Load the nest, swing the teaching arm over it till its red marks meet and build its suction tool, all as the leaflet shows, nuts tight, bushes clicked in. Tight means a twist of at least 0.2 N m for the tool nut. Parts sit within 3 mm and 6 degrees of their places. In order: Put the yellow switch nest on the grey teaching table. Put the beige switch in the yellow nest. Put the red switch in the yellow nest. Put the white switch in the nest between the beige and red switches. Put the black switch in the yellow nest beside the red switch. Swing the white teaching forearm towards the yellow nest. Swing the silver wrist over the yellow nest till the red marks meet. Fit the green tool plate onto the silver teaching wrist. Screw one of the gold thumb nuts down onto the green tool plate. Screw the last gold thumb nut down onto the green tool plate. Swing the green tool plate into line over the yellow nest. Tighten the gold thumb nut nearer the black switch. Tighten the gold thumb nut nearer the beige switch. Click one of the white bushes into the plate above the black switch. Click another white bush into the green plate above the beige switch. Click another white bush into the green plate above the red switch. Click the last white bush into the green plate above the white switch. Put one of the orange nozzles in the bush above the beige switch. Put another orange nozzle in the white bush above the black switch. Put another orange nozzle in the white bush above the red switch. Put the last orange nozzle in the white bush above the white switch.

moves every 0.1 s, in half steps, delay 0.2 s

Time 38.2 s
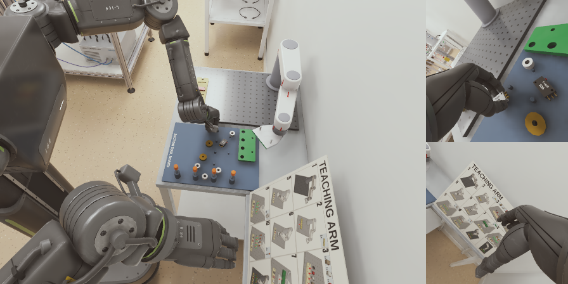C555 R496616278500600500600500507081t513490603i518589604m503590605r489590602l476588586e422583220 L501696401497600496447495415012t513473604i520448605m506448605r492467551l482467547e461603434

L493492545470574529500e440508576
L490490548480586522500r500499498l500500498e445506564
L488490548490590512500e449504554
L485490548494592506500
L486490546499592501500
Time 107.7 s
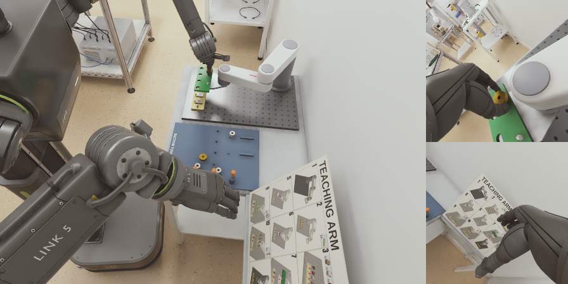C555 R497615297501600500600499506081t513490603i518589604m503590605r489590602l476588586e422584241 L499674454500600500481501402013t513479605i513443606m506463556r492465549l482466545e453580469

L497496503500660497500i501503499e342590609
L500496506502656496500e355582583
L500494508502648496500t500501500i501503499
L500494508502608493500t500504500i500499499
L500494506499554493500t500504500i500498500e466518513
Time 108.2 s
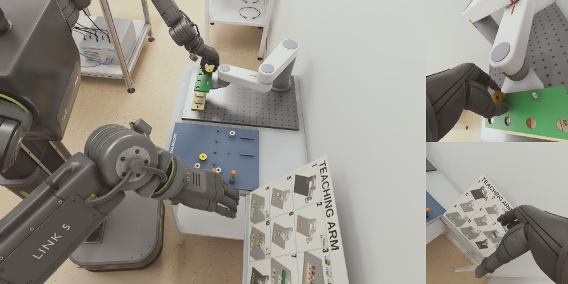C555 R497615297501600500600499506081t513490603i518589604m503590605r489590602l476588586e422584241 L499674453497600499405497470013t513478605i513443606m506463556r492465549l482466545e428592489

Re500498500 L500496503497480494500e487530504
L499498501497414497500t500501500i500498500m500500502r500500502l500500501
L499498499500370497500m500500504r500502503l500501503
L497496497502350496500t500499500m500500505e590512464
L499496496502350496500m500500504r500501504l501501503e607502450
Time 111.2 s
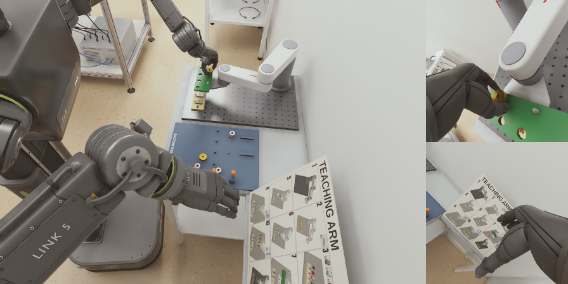C555 R497615297501600500600499506081t513490603i518589604m503590605r489590602l476588586e422583241 L499675453499600498436498423013t513478604i513440605m505464559r492467553l483467548e436598485

L497490506507422499500t500493499i500507499m500500501r500499501l500500501e563448424
L497494503504492499500t501489497i501510498m500500498r500499499l500499499e521470469
L496498501503564500500t501489497i501511498r500500497l500500498
L496498501501616501500t501489497m500500497r499500498e446486551
L496498498499644501500m500500497r499500498l500500498e406522593
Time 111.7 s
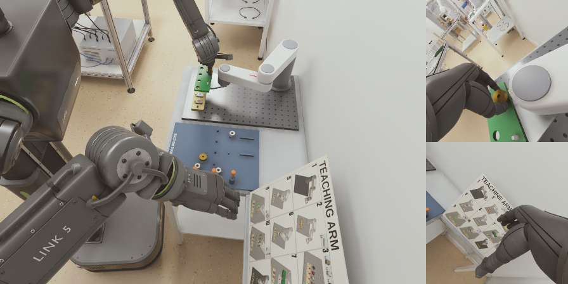C555 R497615297501600500600499506081t513490603i518589604m503590605r489590602l476588586e421583241 L499674453501600500499500400010t513475604i513442605m505464560r492466554l482467549e454583468

L497498500499656501500r500500498e367558616
L499496501500660500500i502510497m500500497r500500498l501499498e349580614
L501496504500658497500t500491497i502511497r500500498l501499498e351586593
L501494507502654496500e371570565
L503494509502632493500t501494499i501506499
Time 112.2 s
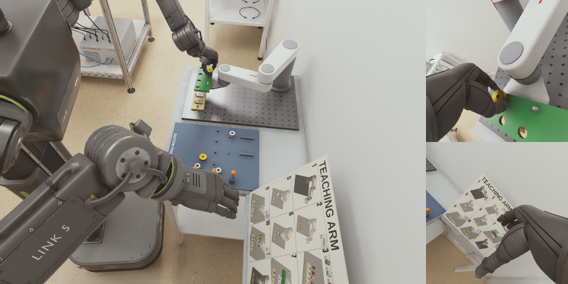C555 R497615297501600500600499506081t513490603i518589604m503590605r489590602l476588586e422583241 L499674453498600499420498440009t513474604i512442605m505464555r492466550l482467546e436588485

L501496507500582492500t500498500i500501500m500500501r500500501l500500501
Re501498501 L500496503499518493500t499500500i499498500e477522508
L500498503499446496500t499500499i500497500
L500496503499392499500i500497500
L500496500500358497500e577512471
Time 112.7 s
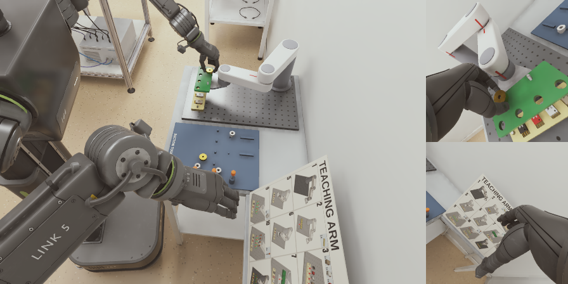C555 R497615297501600500600499506081t513490603i518589604m503590605r489590602l476588586e422583241 L499674454500600501401499511012t514477605i512443605m505464555r492466550l482466545e419597493

L500496497502348496500i500501500
Re500498500 L497496494502356496500t500499500e619480439
L499496496503366497500e631432420
Re503502500 L499494501504364499500e638398390
L500492506506356500500t500501500i500499500m500500504r500500504l500501504e630398376
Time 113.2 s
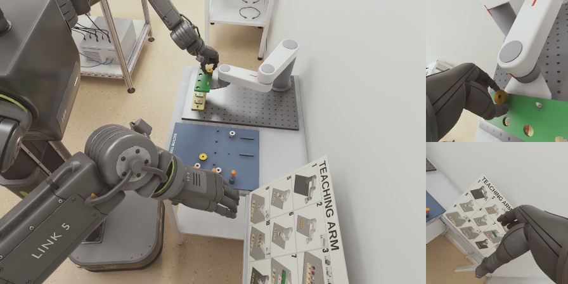C555 R497615297501600500600499506081t513490603i518589604m503590605r489590602l476588586e422583241 L499674454499600499420498439014t512478604i512440605m505464555r492466550l482466546e432599488

L498490507506384500500t500499500i500502500m500500507r500500505e596422392
L498490504506434500500t501495499i501506499m500500505r500500503l500501503
L497494503504508499500t501490498i501511498m500499499r500499498l500499498
L497498503503576500500t501489498m500500497r500500498l501500498
L496498501501624501500i501510498r500500498e439494561
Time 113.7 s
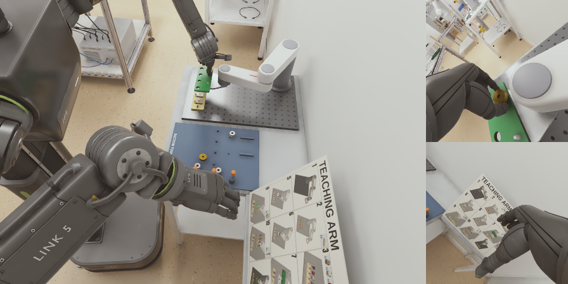C555 R497615297501600500600499506081t513490603i518589604m503590605r489590602l476588586e422583241 L499674453501600499496499400013t512478604i512440605m505464560r492466554l482467549e454583469

L494498500500648503500t501488497m500500497r500500498l501499498e400528595
L497498500499656501500t500487497i502509498l500500498e363564617
L499498501499660499500i502510498m500500497r500500498e345586612
L500496506500658497500t499489497i502512497m500500498r500500498l500500498e352584588
L500496508502654496500e375562561
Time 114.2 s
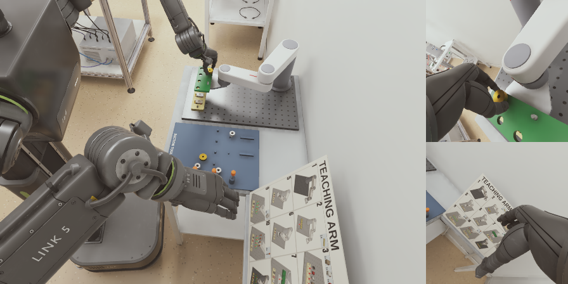C555 R497615297501600500600499506081t513490603i518589604m503590605r489590602l476588586e422584241 L499674453498600499432498427010t514475604i512443605m505464556r492466551l482466546e441585481

L503496509502622493500t500495499i501506499l500500499
L501496507500570492500t501500500i500499500m500500501r500500501l500500501
Re500498500 L501498504499502493500t499500500e481522507
L500496503499432496500t499500499i500497500
L499496501499382499500t498500499i500497500
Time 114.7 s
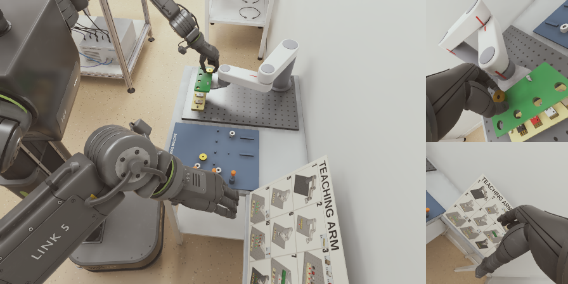C555 R497615297501600500600499506081t513490603i518589604m503590605r489590602l476588586e422583241 L499674453498600501400498507010t514476605i513443605m505464554r492466549l482466544e420596493

L499498499500354497500e583512468
L499496499502350496500e601502456
Re499500499 L499496496502358496500i500501500e622468436
L500494497503366497500e634422411
L500494503504362499500t501500500e639398387
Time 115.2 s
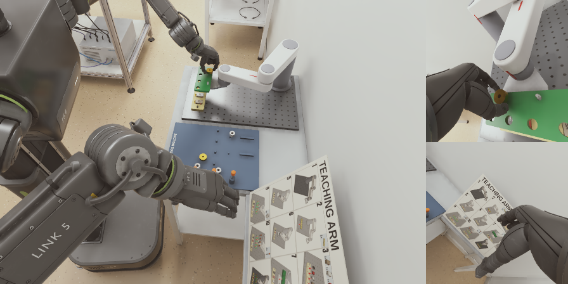C555 R497615297501600500600499506081t513490603i518589604m503590605r489590602l476588586e422583241 L499674454499600499417498444014t512478604i513439605m505464555r492466550l482466545e429600489

L498492507506358500500e628404373
L498492507507388499500t500501500i500502500e590434397
L498492504506432500500i500501500e550468439
Le523488469
L497496503
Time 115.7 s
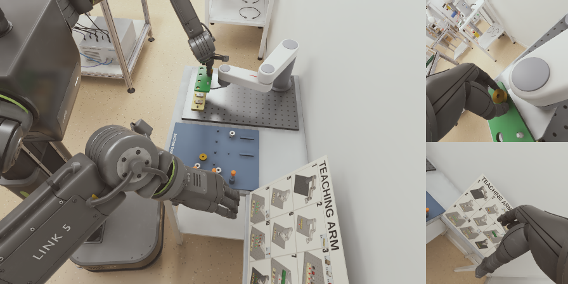C555 R497615297501600500600499505081t513490603i518589604m503590605r489590602l476588586e422583241 L499675453500600498487498401014t513478604i513440605m505464555r492466550l482466545e453585470

Lt500502500m500500504r500500502l500500501
Lr500500503
Lr500500502l500500501
Lm500500502r500500502l500500501
Lm500500502r500500502l500500501
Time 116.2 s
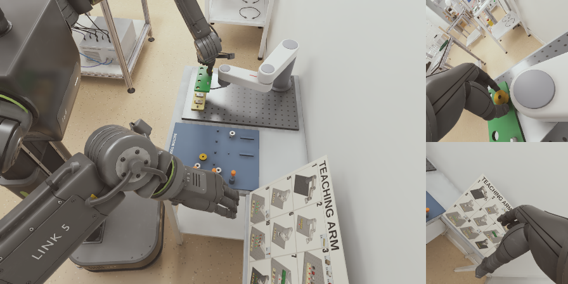C555 R497615297501600500600499506081t513490603i518589604m503590605r489590602l476588586e421583241 L499674454500600500507500400015t513480604i513441605m505464558r492466552l482466546e455583467

Ll500500501
L497500500m500500502r500500502l500500501
Ll501501503
Lm500500502
hold
Lm500499501
hold
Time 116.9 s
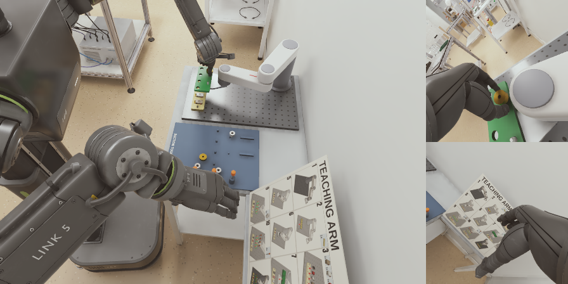C555 R497615297501600500600499506081t513490603i518589604m503590605r489590602l476588586e421583241 L499674453500600500507500400016t513481604i513441605m505464561r492466555l482467549e455583467

L499498501500502500500t500496501i500504500
L499498501500508500500
L499498501500532500500t500499500i500501500
L497498500500576500500t501496499i501506499m500500499r500500499l500500499
L497498500500618500500t501491497i502510497m500500497r500500497l500500498
L496498498500644500500t500489497i501512497e409516590
L496498498499656501500t499489497i501510497m500500497l501500498e371554614
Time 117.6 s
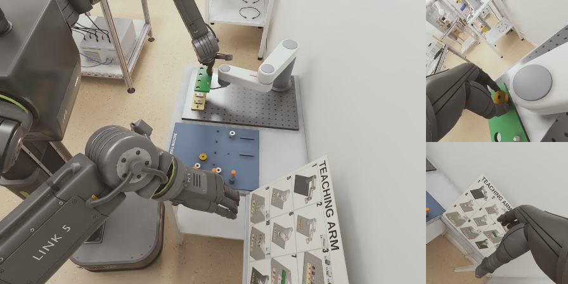C555 R497615297501600500600499506081t513490603i518589604m503590605r489590602l476588586e421583241 L499674454500600500497500400013t513479605i513442606m505463562r492466555l483467550e454582469

L496498501499660499500t498488497i501511497m500500497r500500498l501500498e349580617
Re504498502 L498496504500658497500t499490498r500500498e345586598
L498494507500654494500m500500497r500500498l500500498e367574569
L500496508500636494500t500494498i502508498m500500499l500500499
L500496508t500498500i501502500m500500501r500500501l500500501
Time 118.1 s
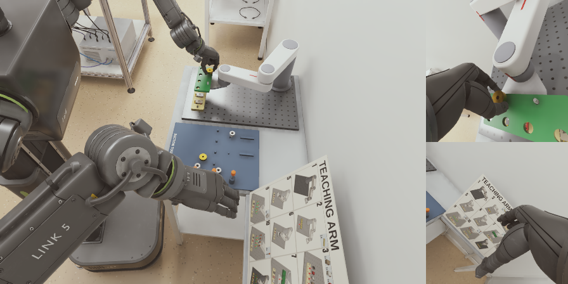C555 R497615297501600500600499506081t513490603i518589604m503590605r489590602l476588586e421583241 L499674453497600499410497457010t513476604i512444605m506463558r492466551l483467547e431591488

Re501496501 L500498506499524493500t499500500i500499500e473520509
L498498504499450496500t499501500i499498500
L499496501500396497500i499498500
L499496499500362497500
L499496496502350496500e600508457
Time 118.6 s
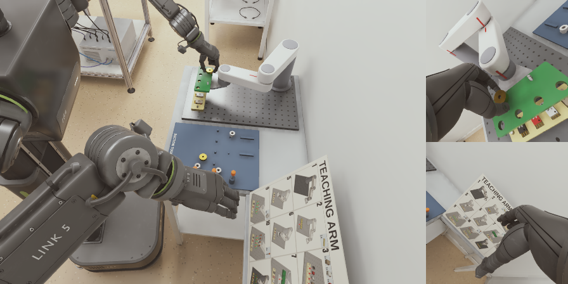C555 R497615297501600500600499506081t513490603i518589604m503590605r489590602l476588586e422583241 L499674454499600500400499504013t514478605i513442605m506463558r492466552l483467547e419598493

L499496496502354496500e617484443
Re500498500 L499496496503364497500e633436420
L499494501504364499500e638404396
L500492506506356500500t499500500m500500503r500500502l500500501e633398376
L498490507507380502500t500498500i501504500m500500504r499500503l500500503e600420391
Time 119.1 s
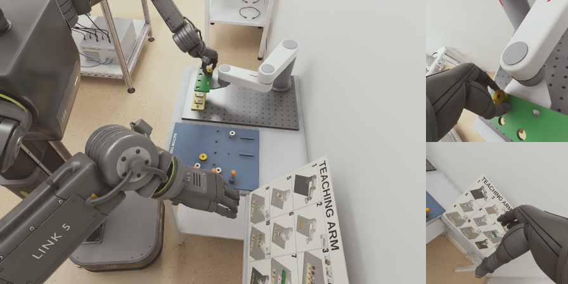C555 R497615297501600500600499506081t513490603i518589604m503590605r489590602l476588586e422583241 L499675453500600497439498421014t513479604i512441605m506463558r492466552l483467547e437597485

L498492504506428500500t500493499i501508499m500500502r499500502l500500502e560452426
L499494501504502499500t501488497i502512497m500500498r500499498l500499499e516468474
L497496503503570500500i502512497r500500497l500500498
L496496501501620501500t501488497i502512497m500500497l501500498e444490554
L496496498499646501500i501511497m500500497r500500498l501500498e403524592
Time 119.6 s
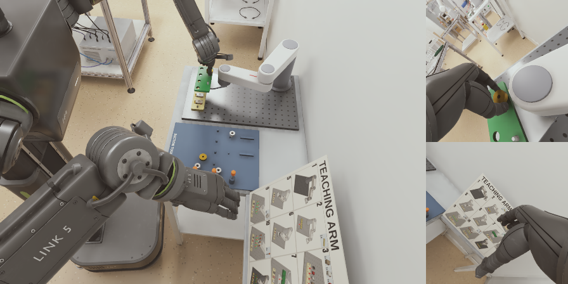C555 R497615297501600500600499506081t513490603i518589604m503590605r489590602l476588586e421583241 L499674453501600500498500400011t513477604i513443605m506463560r492466554l482467549e454583468

L496496498499656501500r500500498e367560616
L499496501499660499500m500500497r500500498l500500498e346584614
L500494506500658497500e349586591
L501494507500654494500t500491498m500500498r500500498l500500498e373568563
L501494507502626493500t500495499i501506499r500500499l500500499
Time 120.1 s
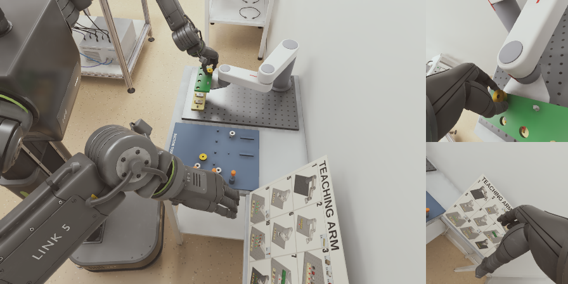C555 R497615297501600500600499506081t513490603i518589604m503590605r489590602l476588586e421583241 L499675453497600499418497442010t513475604i512443605m506463556r492466550l483467546e436588485

L500496506500576492500t500499500i500501500m500500501r500500501l500500501
Re501496501 L498496504499510493500t499500500i500499500e479520507
L500496503499438496500t499500500i500498500
L500496503499386499500t499501500i500497500
L500498500500356497500e579516469
